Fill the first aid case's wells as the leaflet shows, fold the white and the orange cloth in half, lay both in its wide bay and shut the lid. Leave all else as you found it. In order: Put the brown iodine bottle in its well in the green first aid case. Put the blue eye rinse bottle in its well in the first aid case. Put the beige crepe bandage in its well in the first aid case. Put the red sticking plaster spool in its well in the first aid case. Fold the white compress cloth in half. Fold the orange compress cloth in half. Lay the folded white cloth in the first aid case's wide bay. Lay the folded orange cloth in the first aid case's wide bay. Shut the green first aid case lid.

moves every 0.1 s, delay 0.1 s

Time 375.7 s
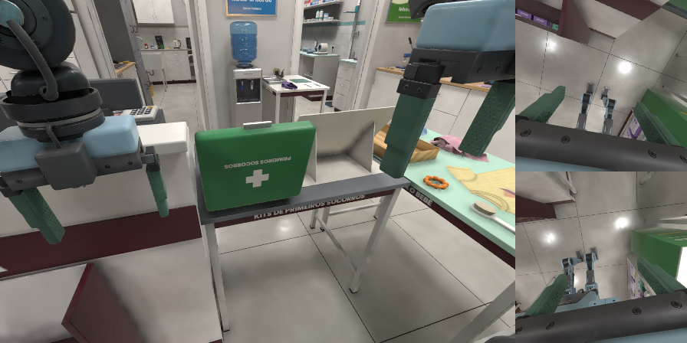C532 R550527301500600500593500536110e617485266 L457550303500600501593500536110e402510252 E479532

hold
B500500501
B500500504
B500500509
B500500513
B500500517
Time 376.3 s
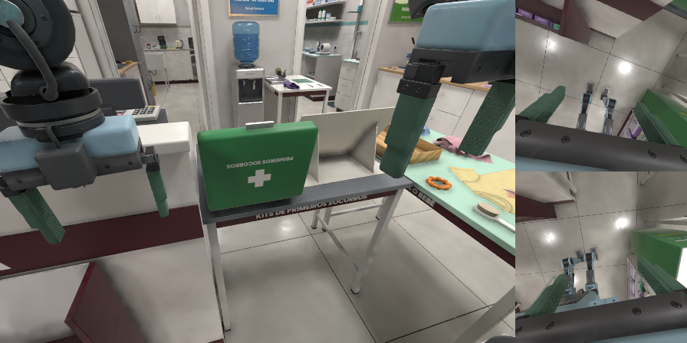C532 R550527301500600500593500536110e617485266 L457550303500600501593500536110e401510252 E479532

B500500521
B500500525
B500500530
B500500534
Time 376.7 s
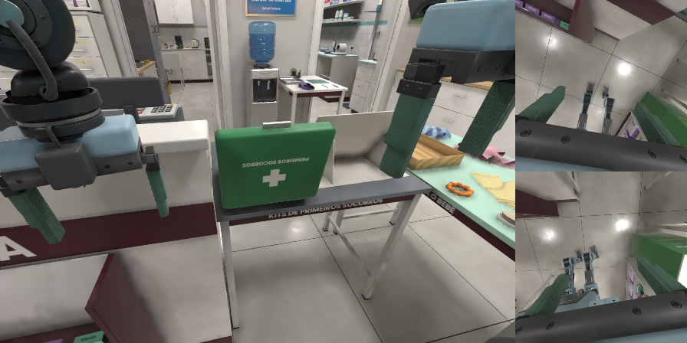C532 R550527301500600500593500536110e617485266 L457550303500600501593500536110e401510252 E479532

B500500537
B500500541
B500501545
B501501549
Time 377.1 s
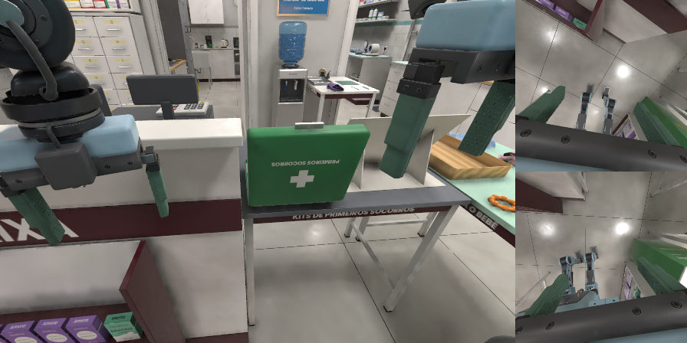C532 R550527301500600500593500536110e617485266 L457550303500600501593500536110e401510252 E479532

B501500552
B500500555
B500500558
B500500561
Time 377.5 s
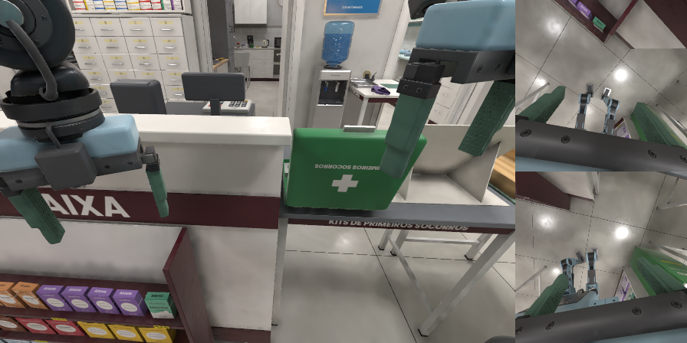C532 R550527301500600500593500536110e615485268 L457550303500600501593500536110e401510249 E479532

B500500564
B500500568
B500501570
B500501572
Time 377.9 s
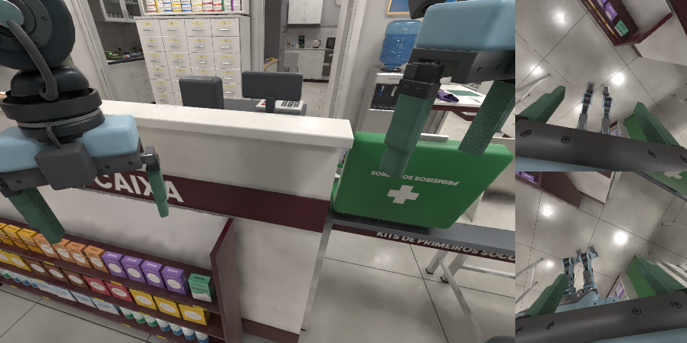C532 R550527301500600500593500536110e617485266 L457550303500600501593500536110e401510252 E479532

B500500574
B500500577
B501500578
B501500580
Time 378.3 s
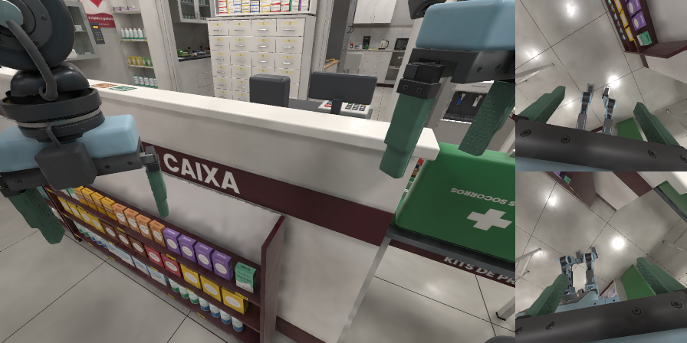C532 R550527301500600500593500536110e617485266 L457550303500600501593500536110e401510252 E479532

B500500581
B500501583
B500501584
B500500584
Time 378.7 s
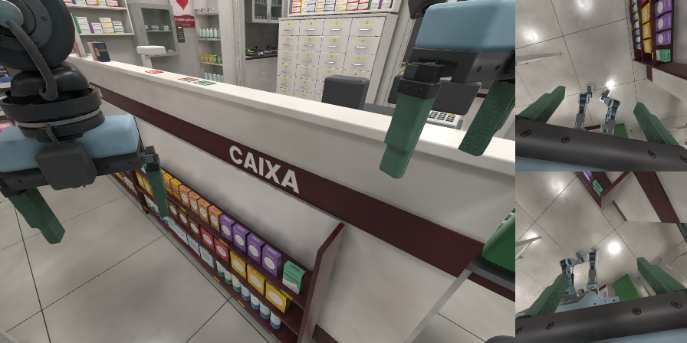C532 R550527301500600500593500536110e617485266 L457550303500600501593500536110e401510252 E479532

B500500585
B501500586
B501500586
B500501586
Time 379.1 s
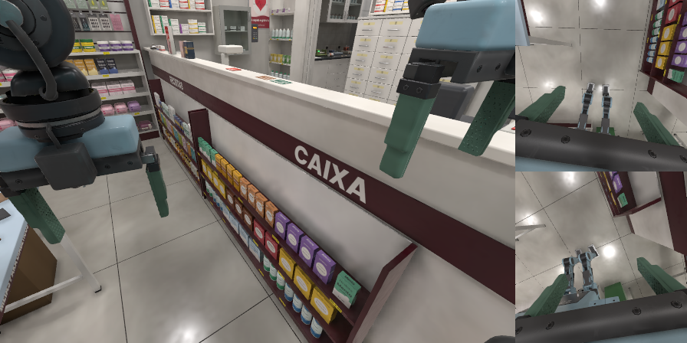C532 R550527301500600500593500536110e617485266 L457550303500600501593500536110e401510252 E479532

B500501585
B500500585
B500500585
B500500584
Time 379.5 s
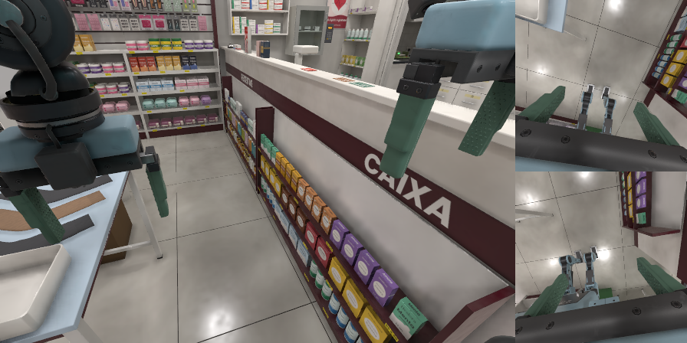C532 R550527301500600500593500536110e617485266 L457550303500600501593500536110e402510252 E479532

B500501582
B501501581
B501500580
B500500578
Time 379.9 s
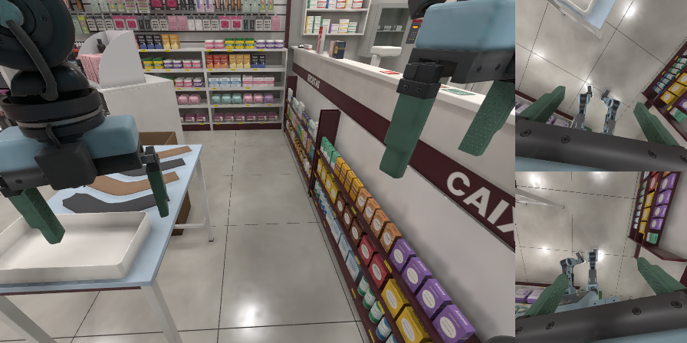C532 R550527301500600500593500536110e617485266 L457550303500600501593500536110e402510252 E479532

B500500576
B500500574
B500500572
B500501570
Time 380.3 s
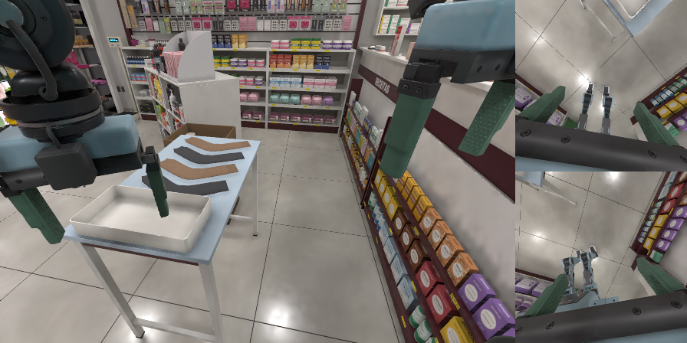C532 R550527301500600500593500536110e617485266 L457550303500600501593500536110e401510252 E479532

B500501567
B500500564
B500500561
B501500558
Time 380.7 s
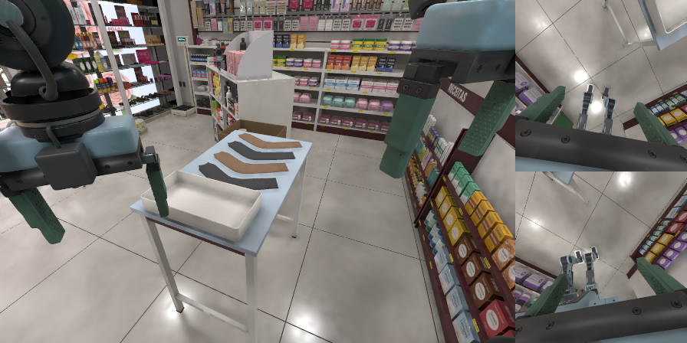C532 R550527301500600500593500536110e617485266 L457550303500600501593500536110e402510252 E479532

B501500555
B500500552
B500500548
B500500545
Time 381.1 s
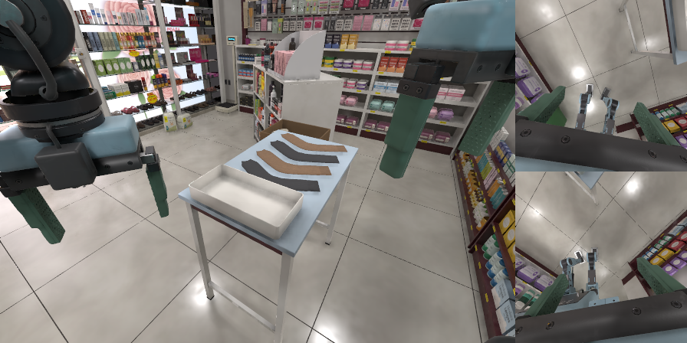C532 R550527301500600500593500536110e617485266 L457550303500600501593500536110e402510252 E479532

B500501541
B500501537
B500500533
B500500529
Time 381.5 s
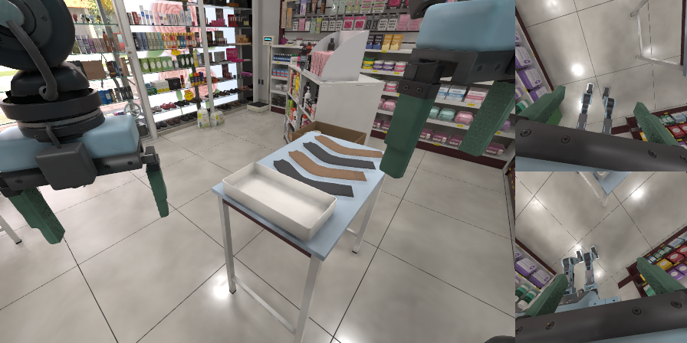C532 R550527301500600500593500536110e617485266 L457550303500600501593500536110e402510252 E479532

B500500526
B500500521
B500500517
B500500513
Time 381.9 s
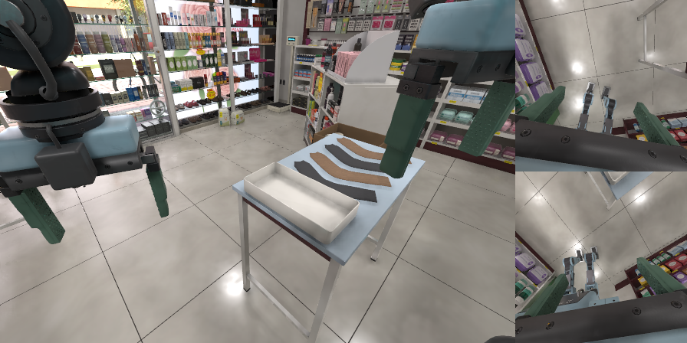C532 R550527301500600500593500536110e617485266 L457550303500600501593500536110e402510252 E479532

B500500509
hold
hold
hold
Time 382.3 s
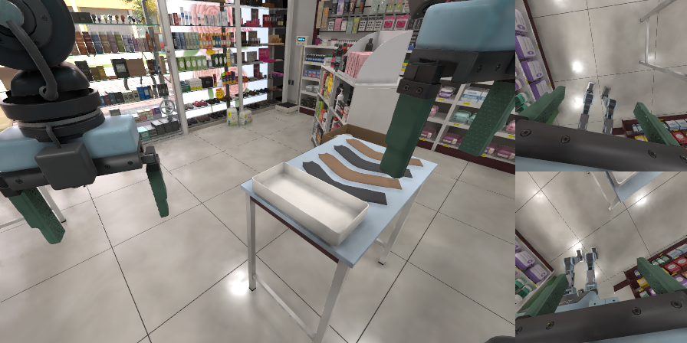C532 R550527301500600500593500536110e617485266 L457550303500600501593500536110e402510252 E479532

B501500501
B504500502
B507500502
B511500503
B514501504
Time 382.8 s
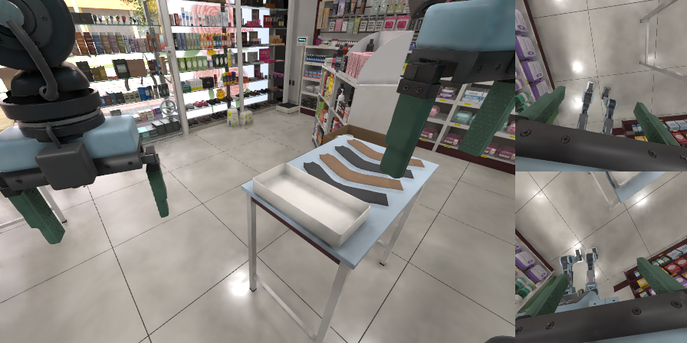C532 R550527301500600500593500536110e617485266 L457550303500600501593500536110e401510252 E479532

B518501505
B522501507
B525501508
B528501508
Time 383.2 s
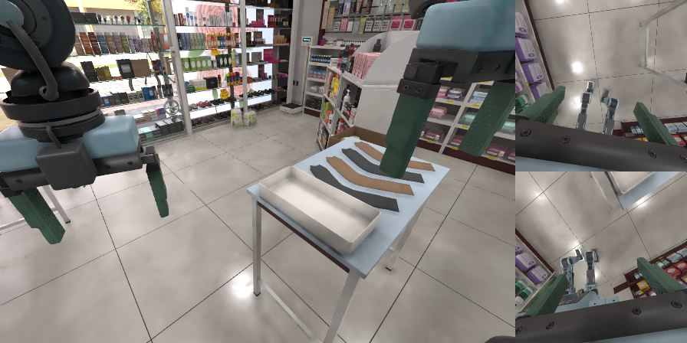C532 R550527301500600500593500536110e617485266 L457550303500600501593500536110e401510252 E479532

B531501509
B535502510
B538502511
B541502512
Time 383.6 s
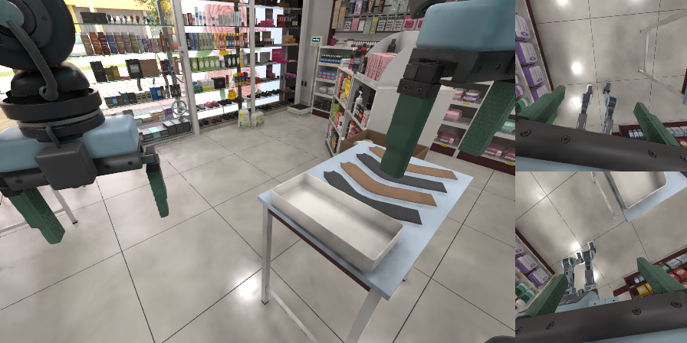C532 R550527301500600500593500536110e617485266 L457550303500600501593500536110e401510252 E479532

B543502513
B546502514
B549502515
B552502516
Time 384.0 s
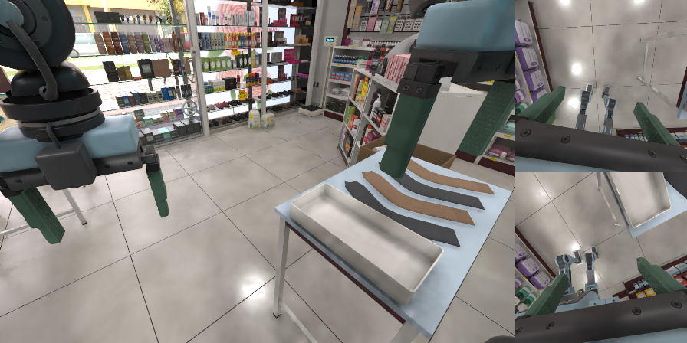C532 R550527301500600500593500536110e617485266 L457550303500600501593500536110e401510252 E479532

B555503516
B557503517
B559503518
B562503518
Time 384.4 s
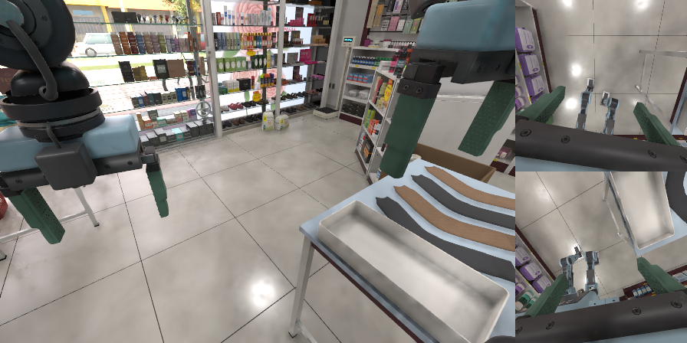C532 R550527301500600500593500536110e617485266 L457550303500600501593500536110e401510252 E479532

B563503518
B565503519
B567504520
B568504521
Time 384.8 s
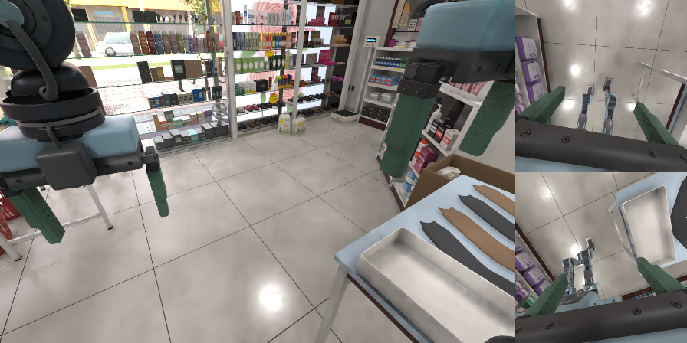C532 R550527301500600500593500536110e617485266 L457550303500600501593500536110e401510252 E479532

B570504521
B571503521
B572503521
B573504522
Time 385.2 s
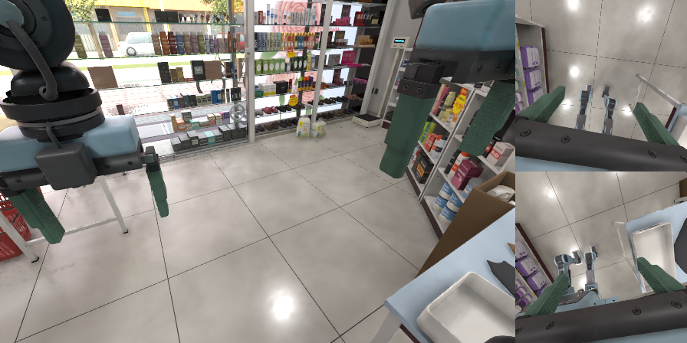C532 R550527301500600500593500536110e617485266 L457550303500600501593500536110e402510252 E479532

B574504522
B574504522
B575504522
B575504522
